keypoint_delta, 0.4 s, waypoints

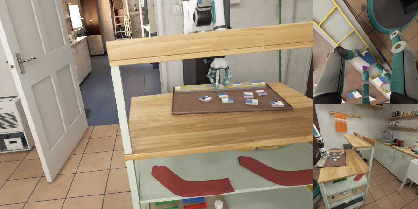R 341 453 1376, 0 100 0, 100 0 -9, 56, tips 0 -37 147, 89 -29 145, 21 29 146, -21 29 146, -94 -30 144. Base. Camera 496, -3 38 92, 100 9 0

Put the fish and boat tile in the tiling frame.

R500486500491501500509501499t500497500i522493485m503504500r497504501l482494487 B500500500
